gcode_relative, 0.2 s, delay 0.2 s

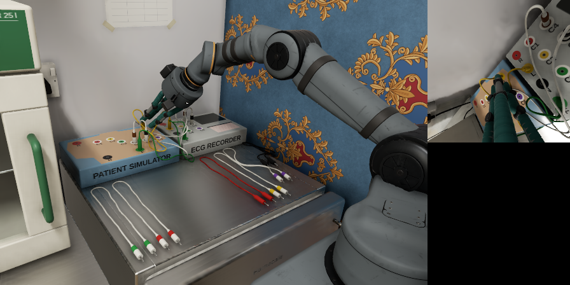R 798 -27 96, 65 29 -70, 3 -93 -36, 20. Camera -55 392 451, 72 -56 -41, -60 -80 5

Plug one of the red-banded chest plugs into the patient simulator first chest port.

G91 G1 X-39.2 Y10.5 Z17.2 A-1.7 B7.3 C-2.2 S20.2
